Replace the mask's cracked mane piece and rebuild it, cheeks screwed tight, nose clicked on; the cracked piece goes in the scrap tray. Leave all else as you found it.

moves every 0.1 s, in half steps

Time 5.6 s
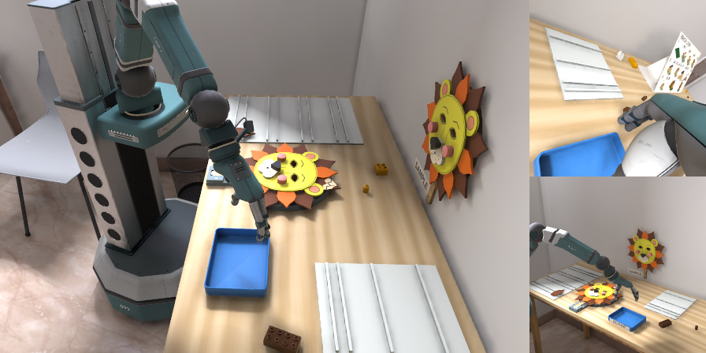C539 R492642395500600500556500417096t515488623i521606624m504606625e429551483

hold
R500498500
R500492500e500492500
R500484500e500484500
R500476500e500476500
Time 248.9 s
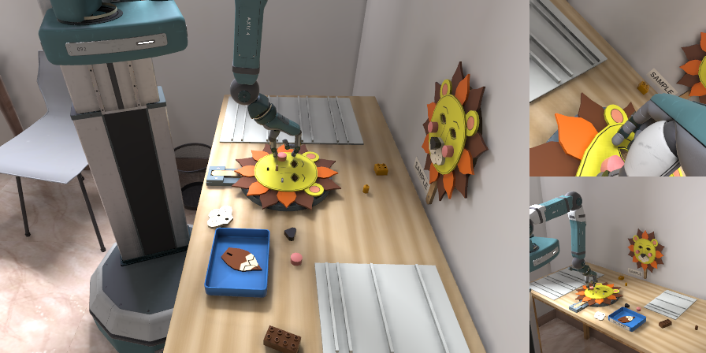C539 R516660480500600500600500501024t512518625i515570625m507543574e486519476

R453500469500508500500t503504500
R483502442501516498500t500501500i499500500
R523502451
R553500484i499493499
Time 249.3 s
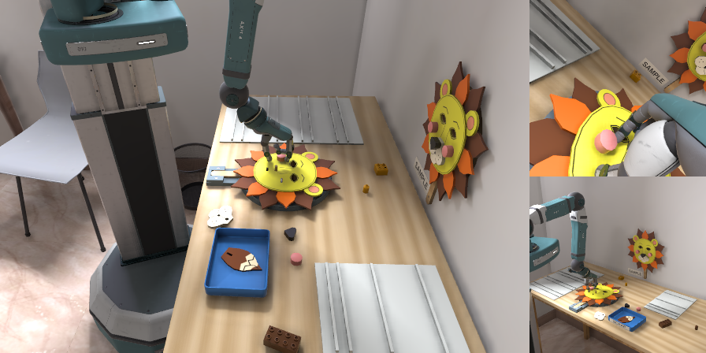C539 R511661473500600500600500495019t515524625i515572626m507543574e486520471

R548498529500492500500i500498500
R516500557499486502500
R474498545500488500500
R446498513t507508499
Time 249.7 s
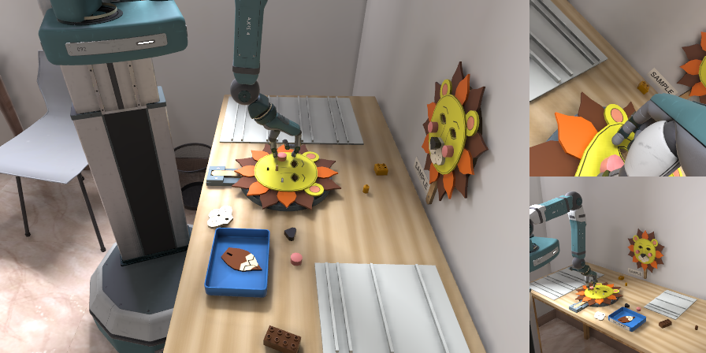C539 R514660481500600500600500502022t513520625i515570626m507543574e486519476

R452500471500508500500
R483500442500516500500t501501500
R525502452
R553500484i500493499
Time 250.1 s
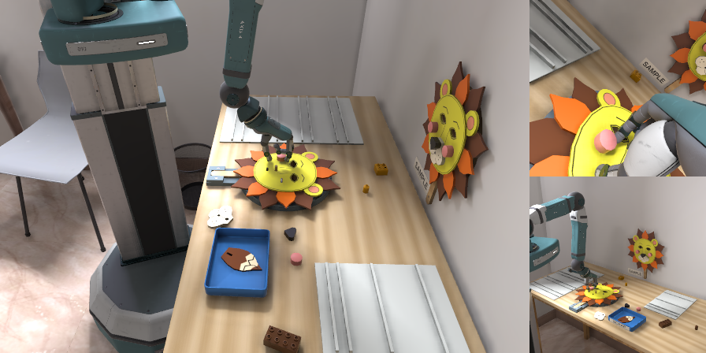C539 R511660473500600500600500495019t516524624i515572626m507543574e486520471

R548498529500492500500
R516500557500486500500i500499500
R474498545
R446498513t506508499i500501500
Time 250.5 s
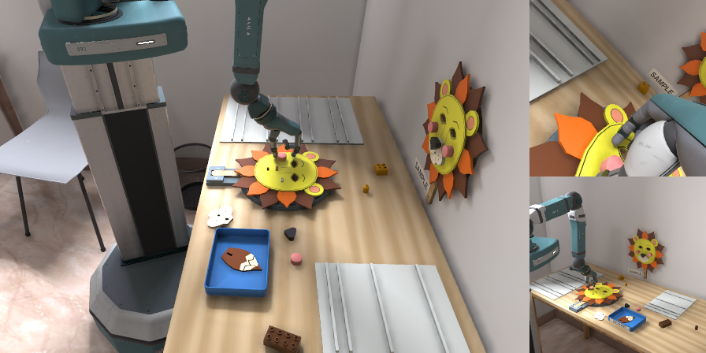C539 R514660481500600500600500502021t514520625i515570626m507543574e486519476

R452500471500508500500
R483500442500516500500t500501500
R525502452i499495499
R553500484500502500500i500492499
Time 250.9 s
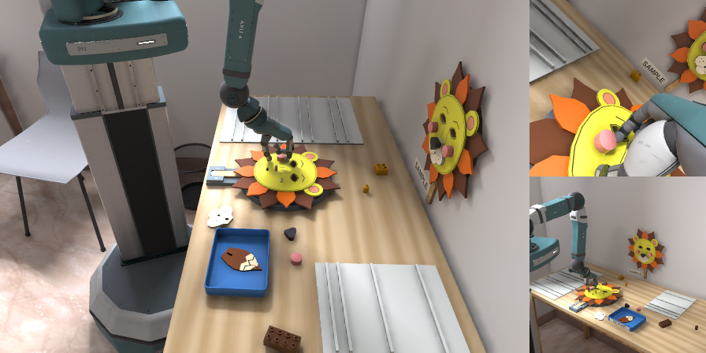C539 R511660473500600500600500495019t516524624i515572626m507543574e486520471

R548500529500492500500i500497500
R516500557500486500500i500499500
R473498547500488500500i500501500
R446498513501496498500t507508499
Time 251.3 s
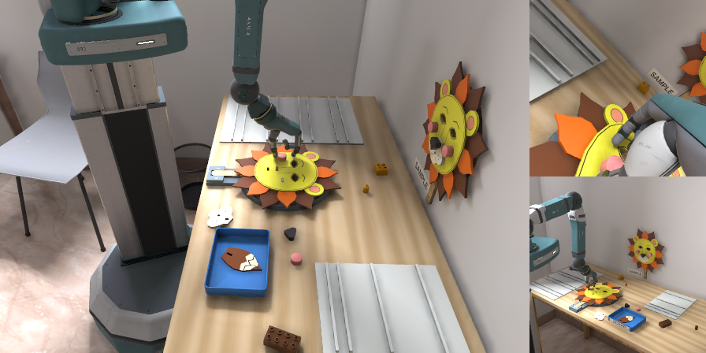C539 R514660481500600500600500502021t513520625i515570625m507543574e486519476

R453500469500508500500t503504499
R483500442500516500500t500501500
R525502452i499495499
R553500484i500492499
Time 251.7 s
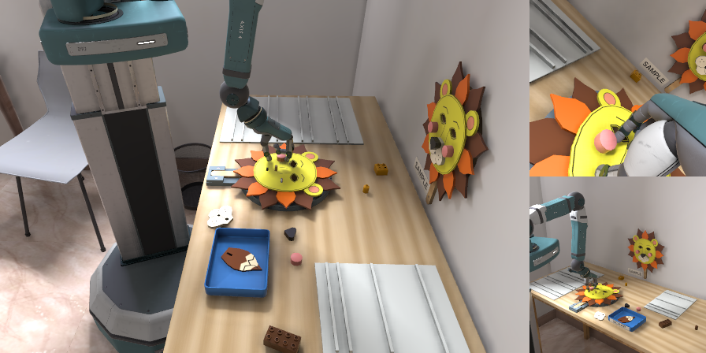C539 R511660473500600500600500495019t515524624i515572625m507543574e486520471

R548498529500492500500i500497500
R516498557500486500500i500499500
R473498547501488498500i500501500
R446498513501498498500t507508499
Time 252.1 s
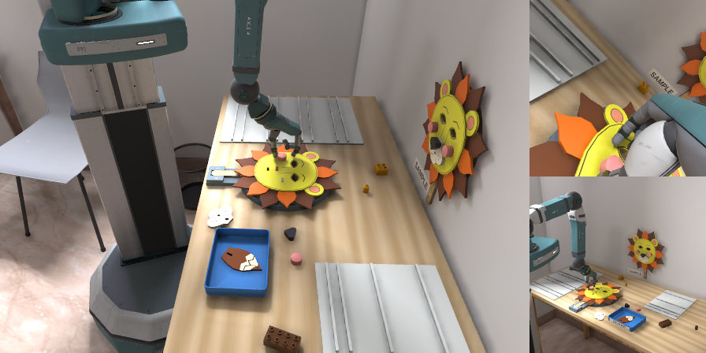C539 R514660481500600500600500502021t513520625i515570625m507543574e486519476

R453500469500508500500
R483500442500516500500t501501500
R524502454t499499500
R549500482i500493499
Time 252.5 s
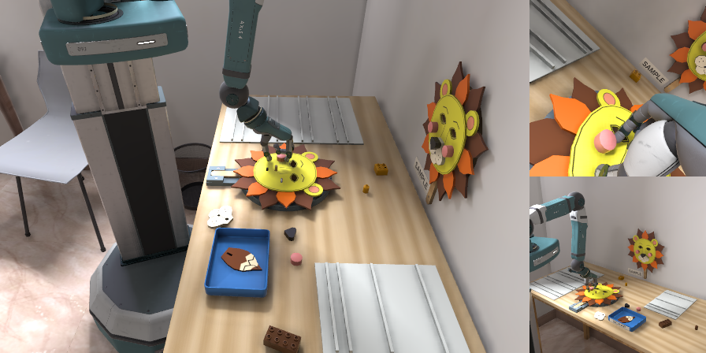C539 R511660473500600500600500495019t516524624i515572625m507543574e486520471

R531498511500496500500i500497500
R491500527500492500500i500499500
R481500521
R491500508500498500500t501501500
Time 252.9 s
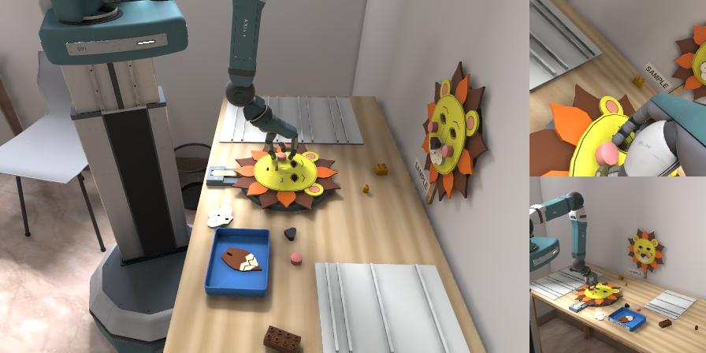C539 R513660477500600500600500498019t515523624i515570625m507543574e486520473

hold
R500500500
R496500502
R483498518500496500500
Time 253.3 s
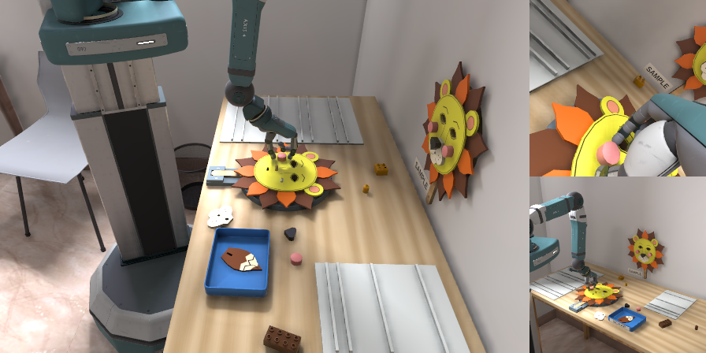C539 R512660477500600500600500498018t515523624i515570625m507543574e486520474

R472500525500494500500
R474500492500502500500
R492500454500512500500
R527500453
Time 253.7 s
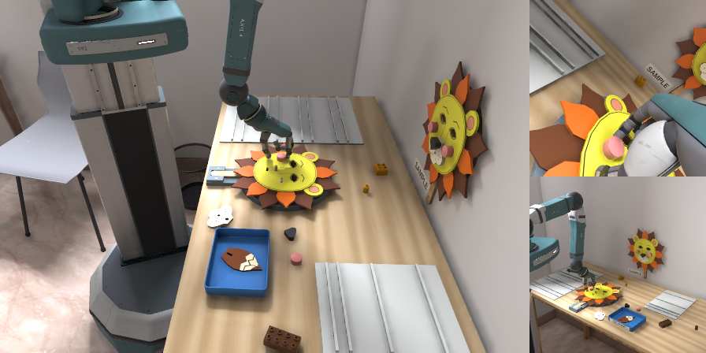C539 R509660476500600500600500497022t515523624i515577626m507543574e486520473

R554500482i500491499
R548498529500492500500i500497500
R515500559500486500500
R474498545500488500500i500501500
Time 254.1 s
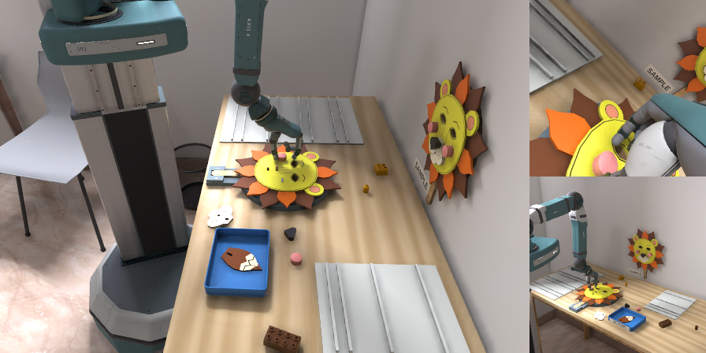C539 R516660479499600500600501500025t511516625i515569625m507543574e486520475

R447498511501498498500t506509500
R453500469500508500500t502504500
R483500442500516500500t500501500
R525502452
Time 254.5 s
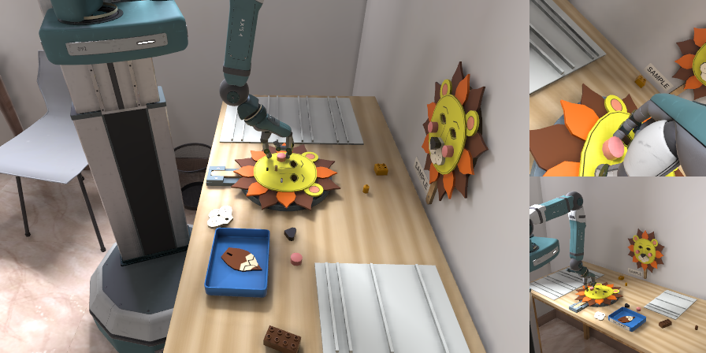C539 R509660476500600500600500497021t516524624i515576626m507543574e486520473

R553500484500504500500i500492499
R546498528500492500500i500497500
R516498557500486500500i500499500
R474498545500488500500i500501500
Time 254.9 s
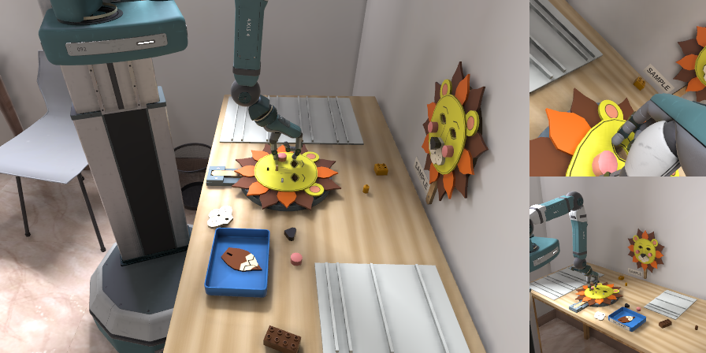C539 R516660479499600500600501500025t511516625i515570625m507543574e486519475

R446498513501496498500t506509499
R453500469500508500500t502504499
R484500443500516500500t501501500
R525502452t499499501i499495500
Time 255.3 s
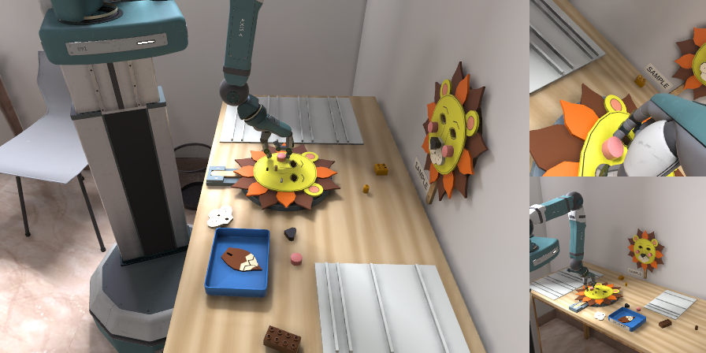C539 R509660476500600500600500497020t516524624i516577626m507543574e486520473

R553500484500504500500i499492499
R546500528500492500500i500497500
R516500557500486500500i500499500
R474498545500488500500t504504499i500501500
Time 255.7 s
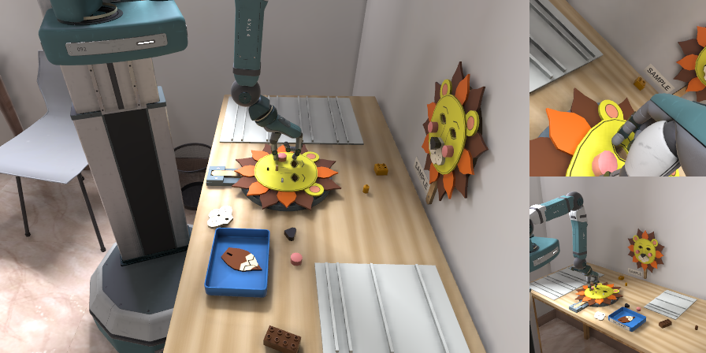C539 R516661479499600500600501500025t510516625i515570625m507543574e486520475

R446498513501496498500t506509499
R452500471501508498500t503504499
R483500442500516500500t501501500
R525502452t499499500
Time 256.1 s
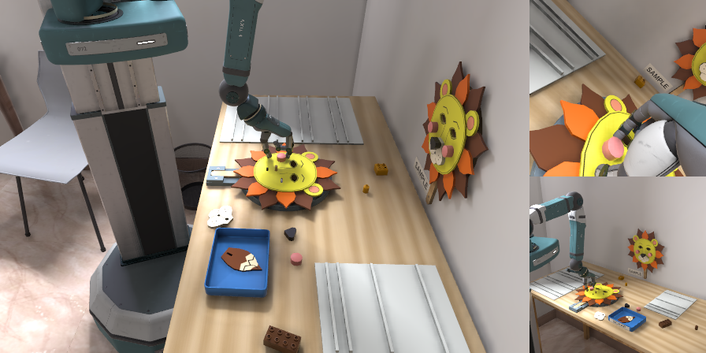C539 R509660476500600500600500497021t516524624i515577626m507543574e486520473

R553500484t499499500i500492499
R548498529500492500500i500497500
R516498557500486500500i500499500
R474498545501488498500t504505500
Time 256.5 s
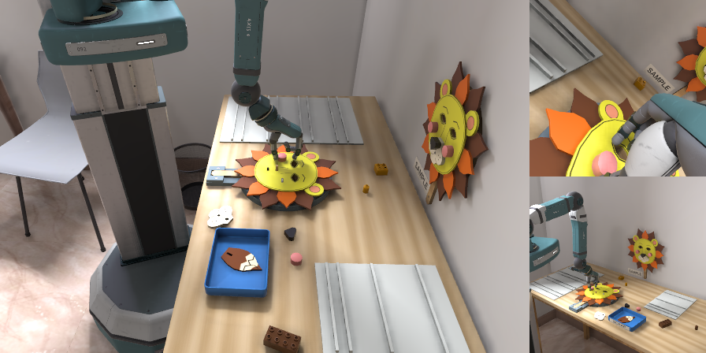C539 R516660479499600500600501500026t511516625i515570625m507543574e486519475

R446498513501496498500t506509500
R452500468500508500500t502504500
R483500442500516500500t500501500
R524502454
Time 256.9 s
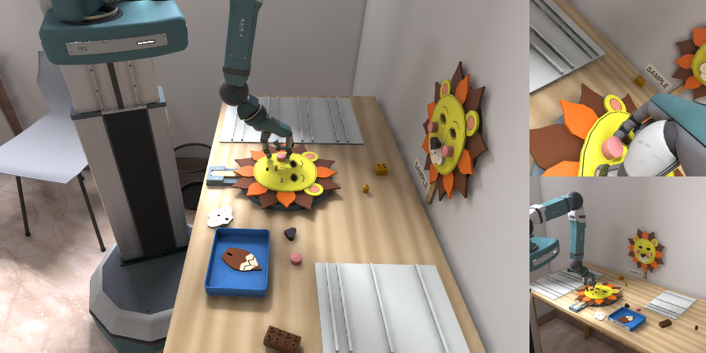C539 R509660476500600500600500497021t516524625i515577626m507543574e486520473

R553500484i500492499
R548498529500492500500t500499500i500497500
R516500557500486500500i500499500
R474498545500488500500t505504500i500501500
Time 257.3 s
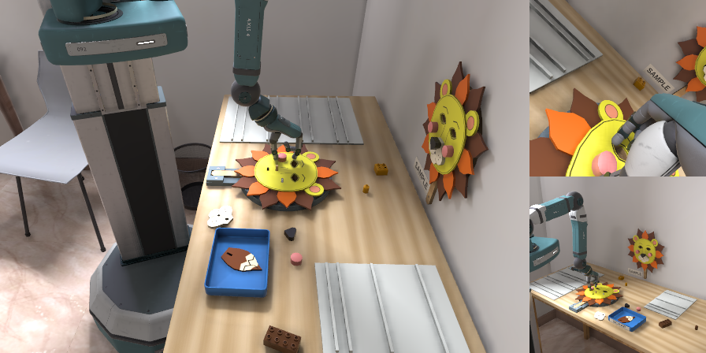C539 R516660479499600500600501500025t511516625i515570625m507543574e486520475

R446498513501496498500t506509499
R452500471501508498500t502504499
R483502442500516500500t500501500
R525502452i499495499
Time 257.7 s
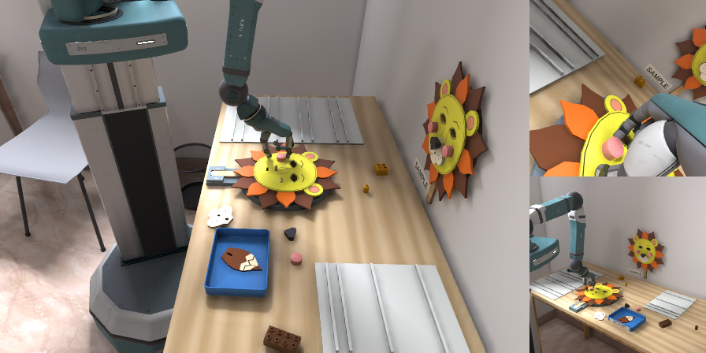C539 R509660476500600500600500497021t516524624i515577626m507543574e486520473

R553500484i500492499
R548498529500492500500i500497500
R516498557500486500500i500499500
R474498545501488498500i500501500
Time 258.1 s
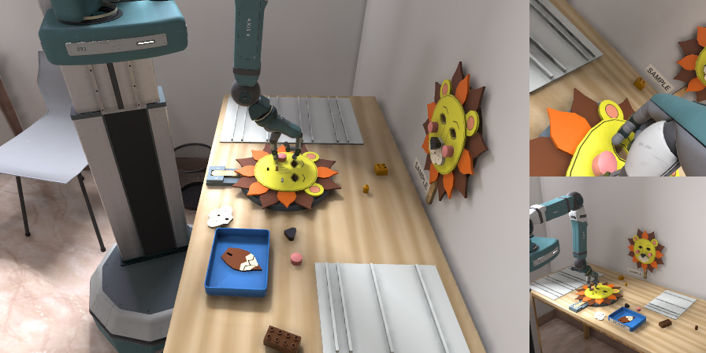C539 R516660479499600500600501500025t511516625i515570625m507543574e486519475

R446498513501496498500t505509499
R452500471500508500500t502504499
R484500443500516500500t500501500
R525502452i499496500
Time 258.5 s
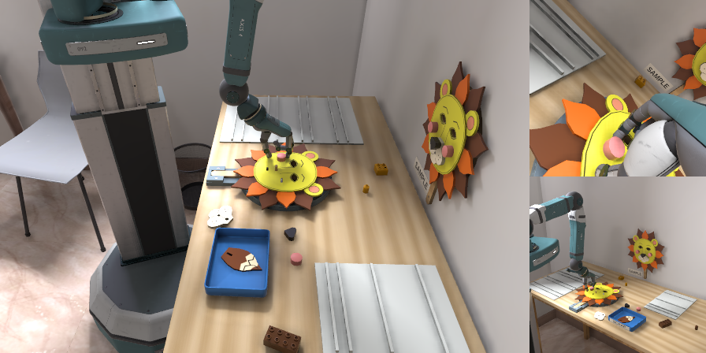C539 R509660476500600500600500497021t516524624i516577626m507543574e486520473

R552500481i499492499
R547498527500492500500i500497500
R516500557500486500500i500499500
R473500547500488500500
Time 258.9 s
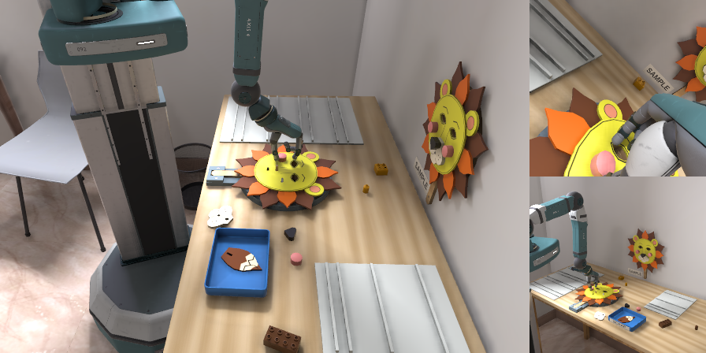C539 R516660477499600500600501499024t507518624i515570625m507543574e486520475

R448498514501496498500t509508499
R453500469500508500500t503504499
R483500442500516500500t501501500
R525502452
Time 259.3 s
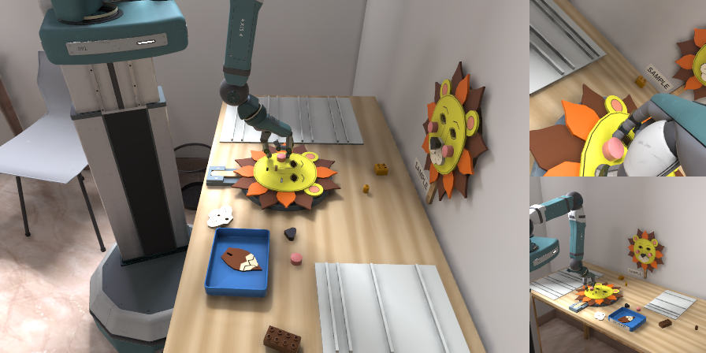C539 R509660476500600500600500497021t516524624i516577626m507543574e486520473

R552500481500504500500t499499500i499492499
R546498528500492500500i500497499
R516498557500486500500i500499500
R474498545t504505500i500501500
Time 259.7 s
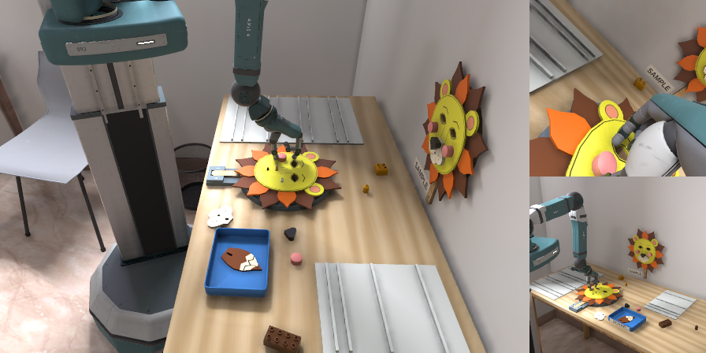C539 R516660479499600500600501501025t510516624i515569625m507543574e486520475

R446498513t507509500
R452500471500508500500t502505500
R483500442500516500500t500501500
R525502452
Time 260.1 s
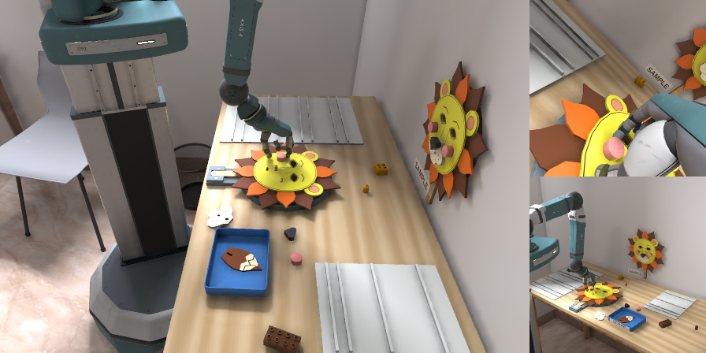C539 R509660476500600500600500497021t516524624i515577626m507543574e486520473

R552500481i500492499
R548498529500492500500i500497500
R516500557500484500500i500499500
R473498547t505504500
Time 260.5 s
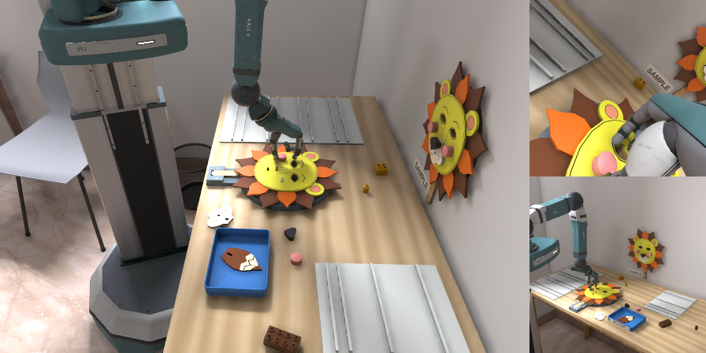C539 R516661479499600500600501500026t509516625i515570625m507543574e486520475

R446498513t508509499
R453500469500508500500t503504499
R484500440500516500500t500501500
R525502452
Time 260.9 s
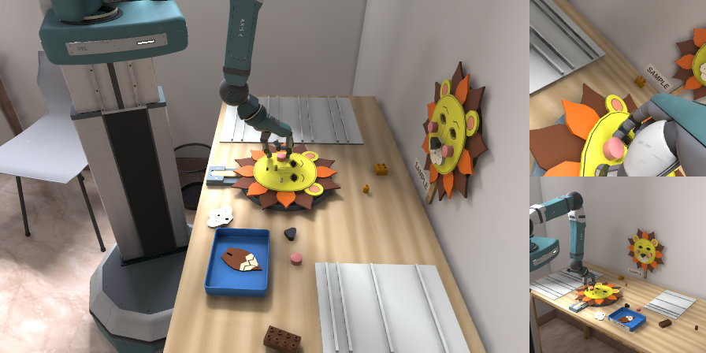C539 R509660476500600500600500497021t516524624i516577626m507543574e486520473

R550500480i499492499
R530498512500496500500i500498500
R491498527500494500500
R481500521500494500500
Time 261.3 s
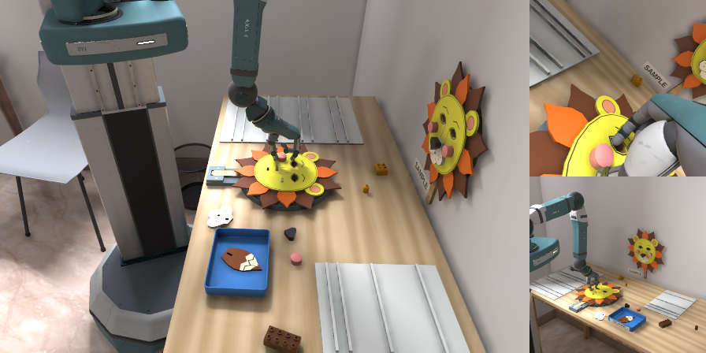C539 R515660475500600500600500497019t513522625i515570625m507543574e486519473

hold
R497500501
hold
R496500502
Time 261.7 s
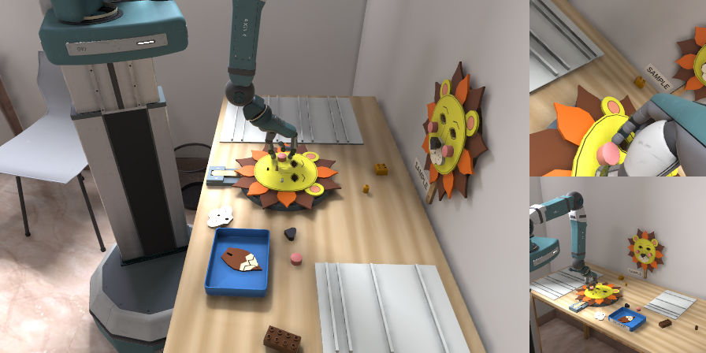C539 R513660477500600500600500499018t515523625i515570626m507543574e486519474

R484500516500496500500
R471500523500494500500
R475500491500502500500
R493500452500512500500
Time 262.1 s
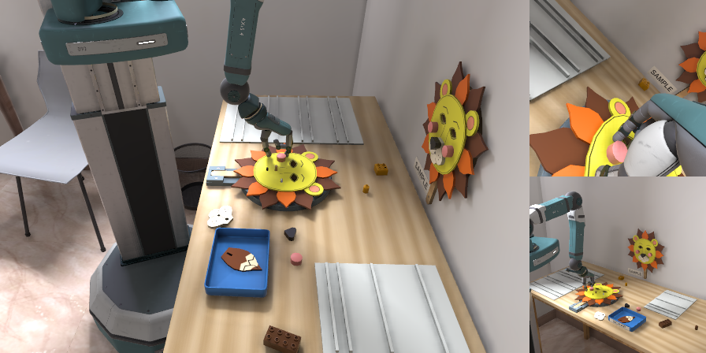C539 R509660479500600500600500500021t515523625i515576626m507543574e486520475

R527500453500512500500i500494499
R554500482500504500500i499491499
R548500529500492500500i500497499
R516500557500486500500i500500499
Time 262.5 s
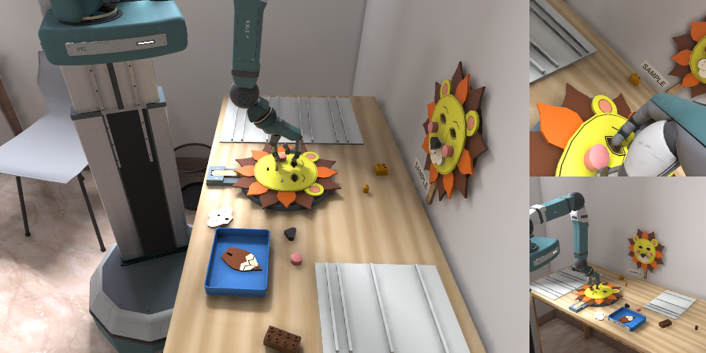C539 R516661476499600500600501497022t510519625i515569625m507543574e486520473

R474498545i500501500
R446496513t509509499
R452500471500508500500t504505499
R483500442500514500500t501501500
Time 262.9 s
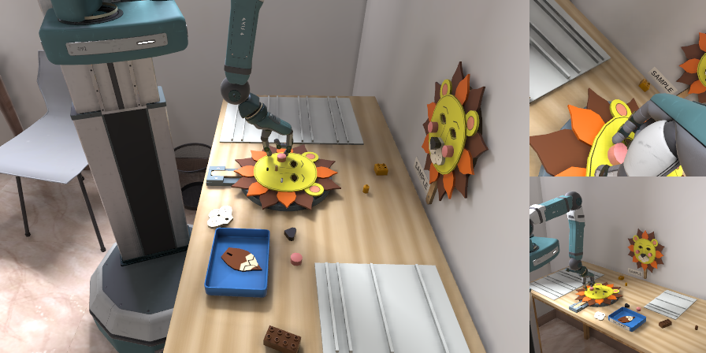C539 R509660479500600500600500500019t516524624i515574626m507543574e486520475

R525500452500512500500t499499500
R552500481500504500500i500493499
R546500528500492500500
R516500557500486500500i500499500
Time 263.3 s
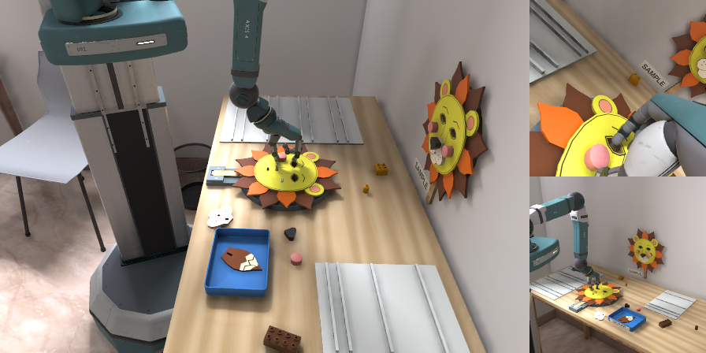C539 R516661476500600500600500497023t511519624i515570625m507543574e486520473

R476498546500488500500t504505500
R446498513500496500500t507509500
R452500468500508500500t503505500
R483500442500516500500t501501500
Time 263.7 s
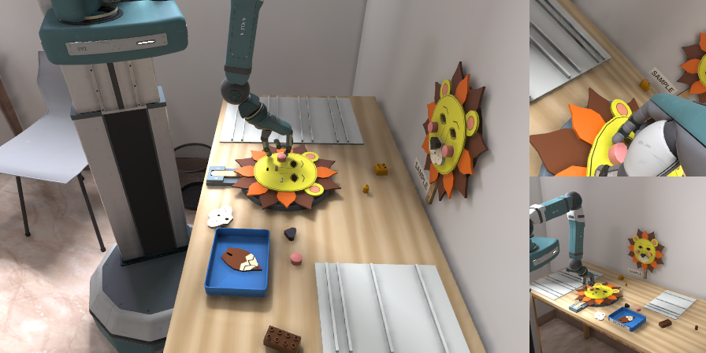C539 R509660479500600500600500500020t516524624i516574626m507543574e486520475

R525500452502512501500t499499500
R554500482500504500500i499492499
R548498529500492500500i500498500
R516500557500486500500
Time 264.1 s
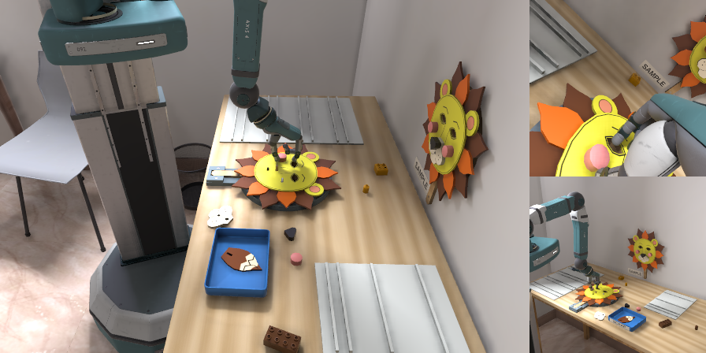C539 R516660476500600500600500497022t511519625i515570625m507543574e486520473

R474498545500488500500t505505500
R446498513501498498500t507510500
R453500469501508498500t503505500
R483500442500516500500t500501500
